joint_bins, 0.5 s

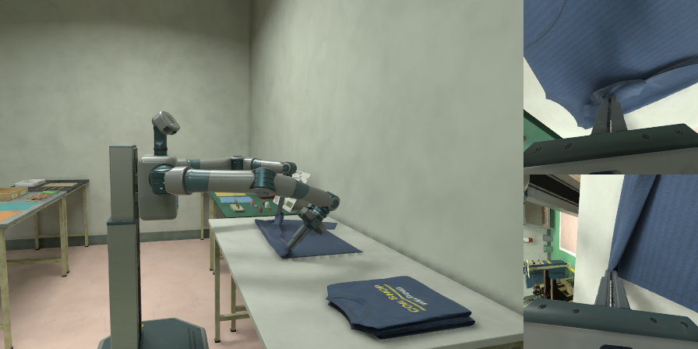R joints 95 31 -120 53 -57 112 -73, 598 -376 52, -68 0 -73, 73 0 -68, 4. L joints 94 15 -94 64 99 -99 24, 696 111 93, -19 8 -98, -42 -91 0, 4. Torso joints 614. Base. Camera 96 -1785 520, 25 96 -11, 97 -25 1

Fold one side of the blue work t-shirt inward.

125 104 82 88 161 136 97 0 122 113 120 95 125 129 95 11 127 128 128 128
